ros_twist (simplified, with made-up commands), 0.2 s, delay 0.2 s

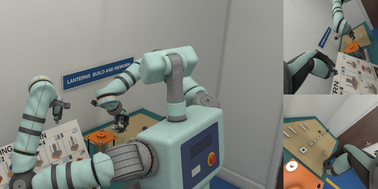R 406 -123 168, 0 -1 -100, -12 -99 0, 12, tips 13 21 105, 14 55 106, 5 38 53. L 426 200 323, 10 -14 -99, -58 80 -17, 9, tips 13 -29 105, 18 -50 105, 4 -50 106. Base. Camera -573 1013 957, 57 -73 -39, -78 -63 5

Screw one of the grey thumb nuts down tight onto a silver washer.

right_twist: {linear: {x: 0.003, y: 0.214, z: 0.051}, angular: {x: 0.01, y: -0.01, z: -0.09}}
right_gripper: {position: 0.000}
right_thumb: {thumb_x: 0.000, thumb_y: 0.000, thumb_z: 0.000}
right_index: {index_x: 0.000, index_y: 0.000, index_z: 0.000}
right_middle: {middle_x: 0.000, middle_y: 0.000, middle_z: 0.000}
left_twist: {linear: {x: 0.000, y: 0.000, z: 0.000}, angular: {x: 0.00, y: 0.00, z: 0.00}}
left_gripper: {position: 0.008}
left_thumb: {thumb_x: 0.000, thumb_y: 0.000, thumb_z: 0.000}
left_index: {index_x: 0.000, index_y: 0.000, index_z: 0.000}
left_middle: {middle_x: 0.000, middle_y: 0.000, middle_z: 0.000}
cmd_vel: {linear: {x: 0.000, y: 0.000}, angular: {z: 0.00}}
